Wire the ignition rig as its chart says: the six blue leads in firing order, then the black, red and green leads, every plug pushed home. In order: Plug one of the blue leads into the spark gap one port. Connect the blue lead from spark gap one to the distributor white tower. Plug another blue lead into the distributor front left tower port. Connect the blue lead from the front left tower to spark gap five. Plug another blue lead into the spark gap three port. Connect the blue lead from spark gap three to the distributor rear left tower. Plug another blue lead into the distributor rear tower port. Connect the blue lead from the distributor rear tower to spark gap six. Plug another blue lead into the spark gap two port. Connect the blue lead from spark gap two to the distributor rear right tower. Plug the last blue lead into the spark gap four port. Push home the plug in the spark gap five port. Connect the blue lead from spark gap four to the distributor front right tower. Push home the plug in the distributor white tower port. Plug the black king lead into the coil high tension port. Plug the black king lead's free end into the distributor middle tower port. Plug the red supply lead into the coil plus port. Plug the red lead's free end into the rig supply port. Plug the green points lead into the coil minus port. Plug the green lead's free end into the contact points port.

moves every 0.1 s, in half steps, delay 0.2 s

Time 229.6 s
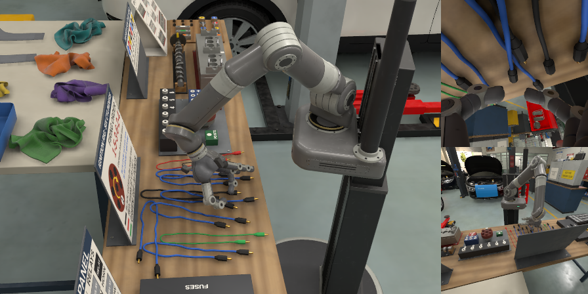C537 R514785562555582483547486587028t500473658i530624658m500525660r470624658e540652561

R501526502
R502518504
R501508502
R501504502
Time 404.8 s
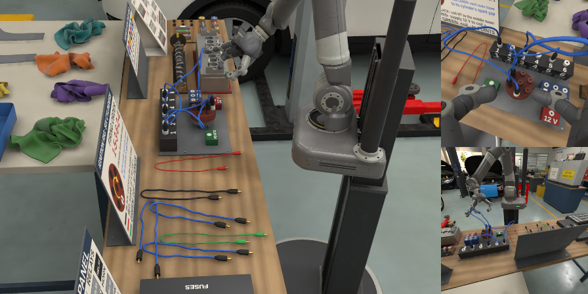C537 R507734676432568473463501593050t500462659i530622659m500536662r470624657e575620624

R505458496508506488500t500499499i500503497m500501499r500501500
R505450496509508485500t500504499m500496499
R503446497509510485500t500507498i500502498m500491497r500498502
R502450490510510483500t500504500i500504497m500497500r500499500e590504475
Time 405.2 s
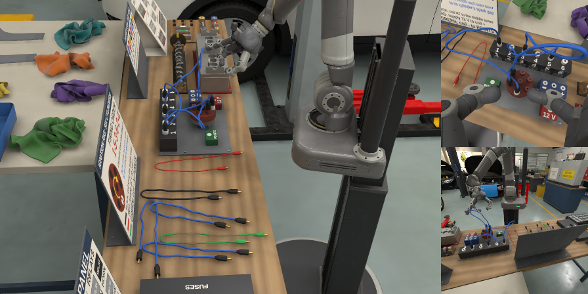C537 R508729675435573477466500594039t500467658i530621660m500530661r470624657e587618621

R503456472512510477500m500498499r500499500e570506464
R504464454511512471500t500506498i500501499m500491497r500496503
R504478437509512467500t500500499i500501498m500497500r500501500
R504492426509512465500t500505498i500496503m500490497r500498502
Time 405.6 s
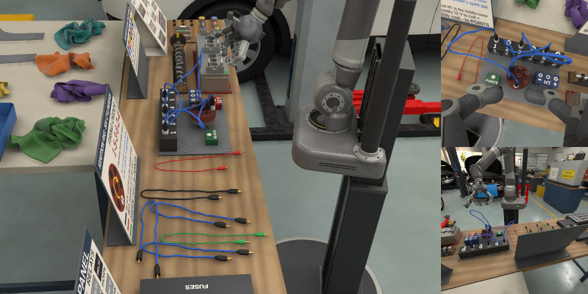C537 R509718672444582487473497596031t500471657i530623659m500525659r470623658e608619616

R504500417508512464500t500500501i500502498m500505502r500503498
R504502417507512462500
R504502417507512462500
R505502419505512463500
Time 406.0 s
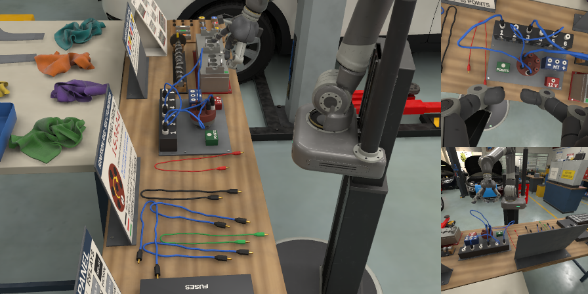C537 R511715657465594498482495598021t500474656i530622659m500518657r470622659e614620609

R506502416504512461500m500501501
R506502416503512462500
R504504417501512462500
R506506416500512461500
